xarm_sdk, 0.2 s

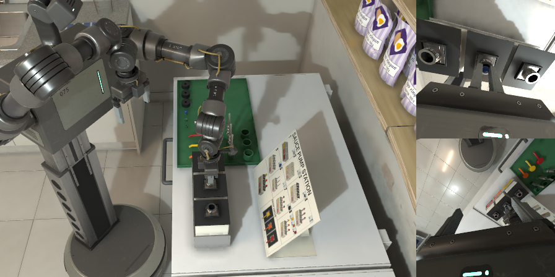R 313 48 542, 0 0 -100, 0 100 0, 110. L 532 167 211, 0 0 -100, 62 -79 0, 15. Base. Camera 1050 -587 1434, -39 55 -74, 82 58 0
right.set_servo_cartesian([313.3, 47.7, 542.3, 180.0, 0.0, -180.0])
right.set_gripper_position(850)
left.set_servo_cartesian([531.6, 167.0, 210.6, 180.0, -0.3, 38.2])
left.set_gripper_position(114)
base.move(0.0, 0.0, 0.0)

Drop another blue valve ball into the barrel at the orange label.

right.set_servo_cartesian([313.1, 48.0, 542.4, 180.0, 0.0, -180.0])
left.set_servo_cartesian([532.4, 167.2, 210.6, 179.9, -0.4, 38.3])
left.set_gripper_position(199)
base.move(-0.1, 0.0, 0.0)
